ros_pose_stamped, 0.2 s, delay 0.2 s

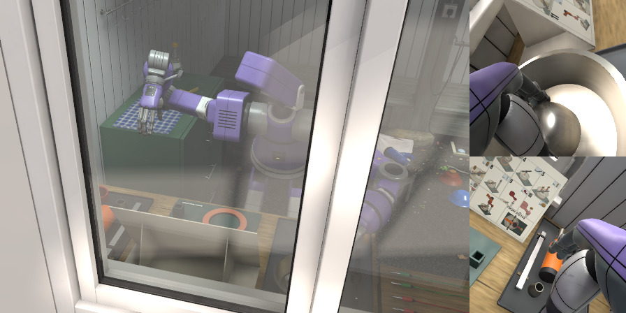R 285 -424 302, 0 0 -100, 100 0 0, 96, tips 15 -12 123, 21 106 124, 4 106 125, -13 107 122. L 625 171 33, 0 1 -100, -47 88 0, 86, tips 15 5 124, 21 -94 128, 4 -99 125, -12 -99 122. Base. Camera 1697 146 1087, -84 -16 -51, -22 97 5
right_pose: {position: {x: 0.2846, y: -0.4238, z: 0.3024}, orientation: {x: 0.707, y: 0.707, z: 0.000, w: 0.000}}
right_gripper: {position: 0.0960}
right_thumb: {thumb_x: 0.0149, thumb_y: -0.0120, thumb_z: 0.1231}
right_index: {index_x: 0.0211, index_y: 0.1056, index_z: 0.1242}
right_middle: {middle_x: 0.0040, middle_y: 0.1063, middle_z: 0.1253}
right_ring: {ring_x: -0.0125, ring_y: 0.1067, ring_z: 0.1216}
left_pose: {position: {x: 0.6249, y: 0.1709, z: 0.0328}, orientation: {x: -0.240, y: 0.971, z: 0.003, w: 0.001}}
left_gripper: {position: 0.0863}
left_thumb: {thumb_x: 0.0153, thumb_y: 0.0050, thumb_z: 0.1240}
left_index: {index_x: 0.0206, index_y: -0.0938, index_z: 0.1275}
left_middle: {middle_x: 0.0042, middle_y: -0.0989, middle_z: 0.1251}
left_ring: {ring_x: -0.0122, ring_y: -0.0988, ring_z: 0.1216}
base: {forward: 0.0000, left: 0.0000, turn_left: 0.000}

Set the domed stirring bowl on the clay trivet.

right_pose: {position: {x: 0.2845, y: -0.4239, z: 0.3027}, orientation: {x: 0.707, y: 0.707, z: 0.000, w: 0.000}}
left_pose: {position: {x: 0.6246, y: 0.1709, z: 0.0328}, orientation: {x: -0.240, y: 0.971, z: 0.002, w: 0.001}}
left_gripper: {position: 0.0780}
left_thumb: {thumb_x: 0.0153, thumb_y: -0.0025, thumb_z: 0.1240}
left_index: {index_x: 0.0210, index_y: -0.1002, index_z: 0.1255}
left_middle: {middle_x: 0.0042, middle_y: -0.0936, middle_z: 0.1251}
left_ring: {ring_x: -0.0122, ring_y: -0.0935, ring_z: 0.1216}
